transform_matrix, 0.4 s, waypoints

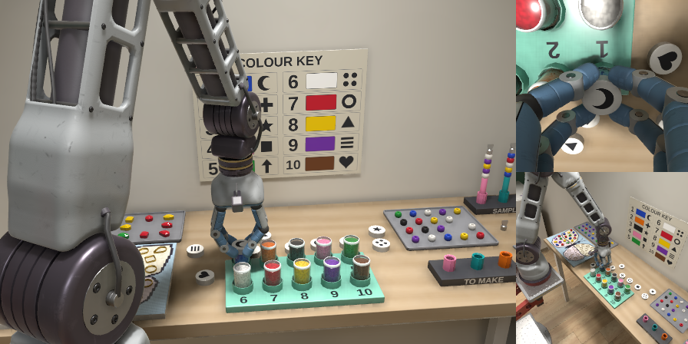R 621 -204 61, -1 -1 -100, 3 100 -1, 6, tips 21 -9 145, 18 13 145, -18 13 145, -18 -14 146. Camera -156 -170 537, 92 -8 -39, -10 -99 -3
matrix: -0.999 0.032 -0.011 0.621 0.032 0.999 -0.013 -0.204 0.011 -0.014 -1.000 0.061; gripper: 0.006; thumb: 0.021 -0.009 0.145; index: 0.018 0.013 0.145; middle: -0.018 0.013 0.145; ring: -0.018 -0.014 0.146

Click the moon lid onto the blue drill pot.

matrix: -0.999 0.033 -0.013 0.622 0.033 0.999 -0.014 -0.205 0.012 -0.014 -1.000 0.062; gripper: 0.010; thumb: 0.020 -0.013 0.145; index: 0.018 0.016 0.145; middle: -0.018 0.017 0.144; ring: -0.018 -0.016 0.145
